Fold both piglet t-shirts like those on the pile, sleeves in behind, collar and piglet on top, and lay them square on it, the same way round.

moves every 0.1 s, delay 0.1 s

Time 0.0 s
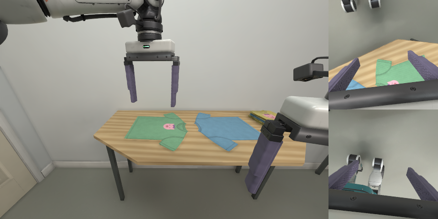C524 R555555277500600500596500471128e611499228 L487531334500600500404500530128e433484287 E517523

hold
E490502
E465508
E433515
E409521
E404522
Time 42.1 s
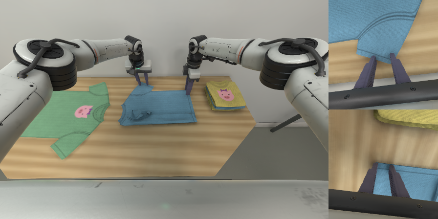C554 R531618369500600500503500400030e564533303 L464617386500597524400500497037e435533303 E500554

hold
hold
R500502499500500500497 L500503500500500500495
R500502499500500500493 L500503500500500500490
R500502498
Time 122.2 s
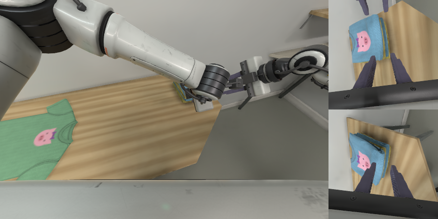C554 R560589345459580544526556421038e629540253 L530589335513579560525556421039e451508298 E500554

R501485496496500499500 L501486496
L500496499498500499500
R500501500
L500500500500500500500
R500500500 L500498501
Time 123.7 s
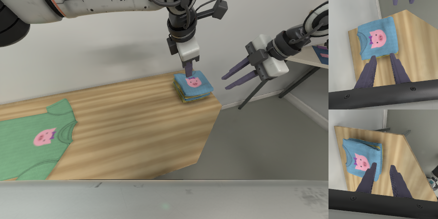C554 R563578341472592528521535409035e625535264 L520566348527590535524529407036e431507299 E500554

R501498497495504496500 L485493504493502497500
R501499498495503497500 L487496501493502497500
R501500499 L493498500
L497500500
hold
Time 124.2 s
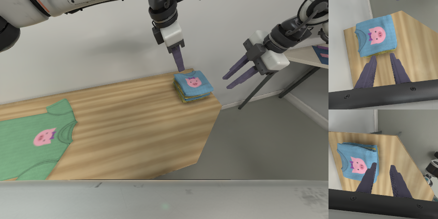C554 R563576340478595522517526405035e622533268 L513563350533591524522517404036e424510299 E500554

R500500500
R499500500500501500500 L499500500500501501500
R499500499498502498500 L493500498498502503500
R499500498497502497500 L487500496497502505500
R497500498496503497500 L481501494497502505500
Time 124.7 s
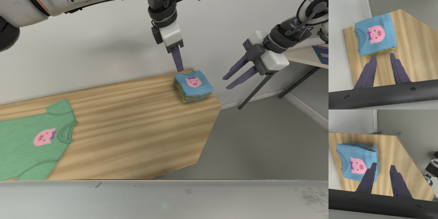C554 R563577340479595522516525405035e622533269 L512563350532592524521517404036e424510299 E500554

R496500497496503497500 L478502493496503506500
R494499496496503497500 L475502492496503506500e491495497
R492500495496503497500 L473503492496503506500e488495496
R491500495496503497500 L470504490496503506500
R489500495496503497500 L468506490497503506500
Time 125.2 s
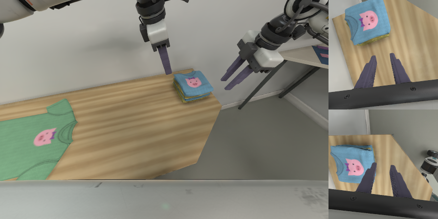C554 R560577338486598515512517402035e618532274 L499564346522596515514512402036e419508298 E500554

R488500495496503497500 L466507489497503506500
R487500495496503497500 L464507488496503506500
R486500494496503497500 L462509487496503506500
R485500493496503496500 L460511487496503507500
R484500494496503496500 L458513486496503507500
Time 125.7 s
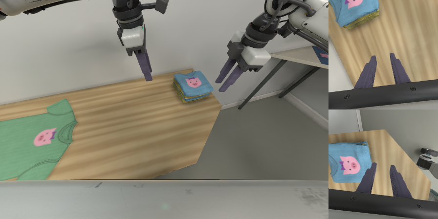C554 R554577335492599509507509401035e612530281 L482567340514599509508508401036e408509294 E500554

R484500494496503497500 L457514486496503506500
R483500494496503497500e486491511 L455516486496503506500
R484500494496503497500e487487510 L457516486496502506500e476504486
R490500496e491491506 L474510491498501504500
L492503497
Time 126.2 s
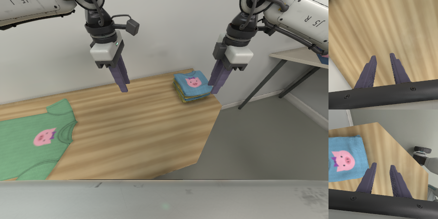C554 R545577331500600500501500400035e604526288 L456576332501600501501501400036e394512287 E500554

hold
hold
hold
B499500503
B499500509
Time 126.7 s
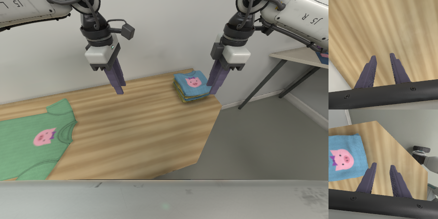C554 R544576331500600500501500400035e603525288 L454576331500600500501500400036e393512287 E500554

B498500515
B497500521
R499500500 B495500527
L499500499 B494500532
B493500538
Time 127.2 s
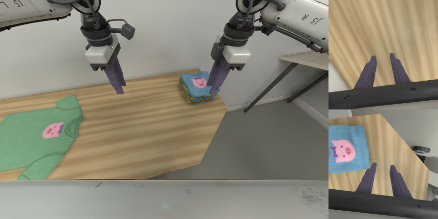C554 R544577331500600500501500400035e603525288 L454576331500600500501500400036e393512287 E500554

B493500543
B492499548
B491499553
B490499558
R499499500 B490500562
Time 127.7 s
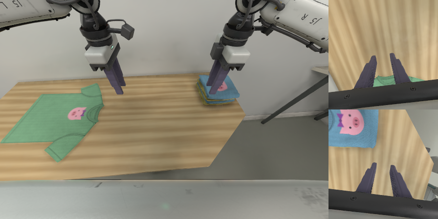C554 R544577331500600500501500400035e603525288 L454576331500600500501500400036e393512286 E500554

L499500500 B489500566
B489499570
R500500500 B488499573
B487499576
B487499578
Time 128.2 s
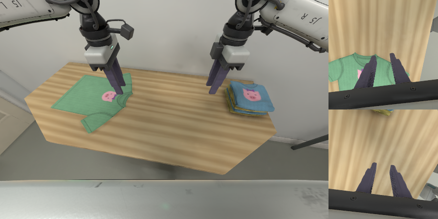C554 R543576331500600500501500400035e603525288 L453576331500600500501500400036e392512286 E500554

R499500500 B487499580
B486499582
B486499583
B486499584
B486499584
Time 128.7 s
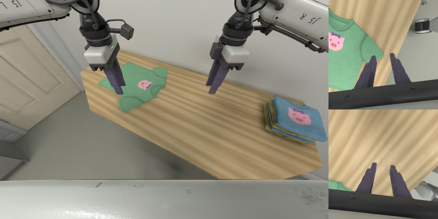C554 R543576331500600500501500400035e603525289 L453576331500600500501500400036e393512286 E500554

B486499584
B486499583
B486499582
B487499580
B487499578
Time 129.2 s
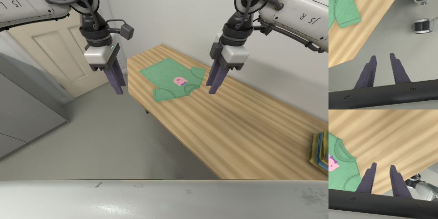C554 R543577331500600500501500400035e600525291 L453576331500600500501500400036e390512282 E500554

B487499576
B488499574
B489499571
B489499567
B489499563
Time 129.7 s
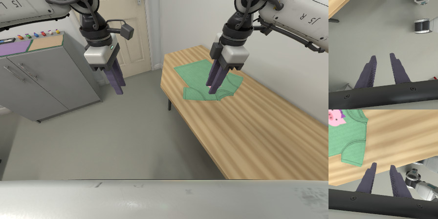C554 R543576331500600500501500400035e601525291 L453576331500600501501501400036e391512283 E500554

B490500559
R501500500 B491500554
R501500500 B492500550
B493499545
L501500500 B493499539
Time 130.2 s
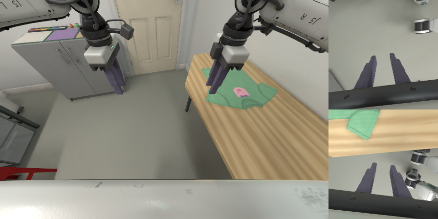C554 R544576331500600500501500400035e603525288 L453576331500600500501500400036e393512286 E500554

B494500533
B495500528
R500500500 B497500523
B498500516
R501500500 L501500500 B498500510
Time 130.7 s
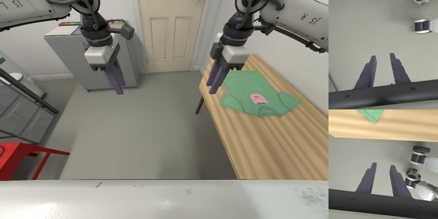C554 R544576331500600500501500400035e603525288 L454576331500600501501501400036e393512287 E500554

hold
B504500501
B513500500
L500501502 B524500500
B533500500
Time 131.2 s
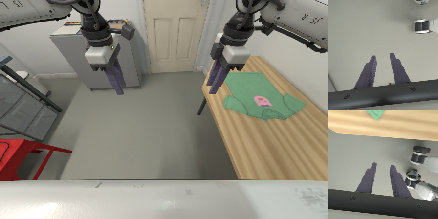C554 R544576331500600500501500400035e603525290 L454576331500600501501501400036e393512288 E500554

B542500500
B549500500
B555500500
B560500500
B564500500
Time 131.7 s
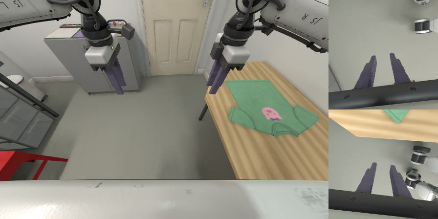C554 R544576331500600500501500400035e603525288 L454576331500600501501501400036e393512287 E500554

B566500500
B567500500
B566500500
B564500500
B560500500
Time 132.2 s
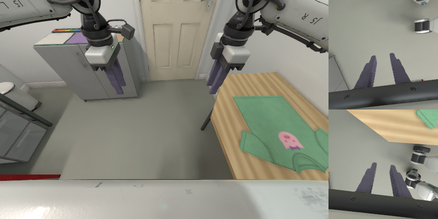C554 R544576331500600500501500400035e603525288 L454576331500600500501500400036e393512287 E500554

B554500500
B548500500
B540500500
B532500500
B522500500
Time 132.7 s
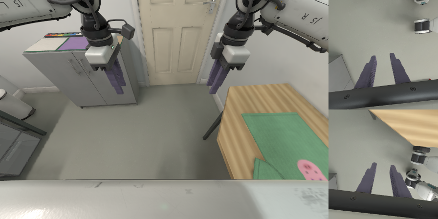C554 R544576331500600500501500400035e603525290 L454576331500600500501500400036e393512288 E500554

B513500500
hold
L500499499
hold
hold
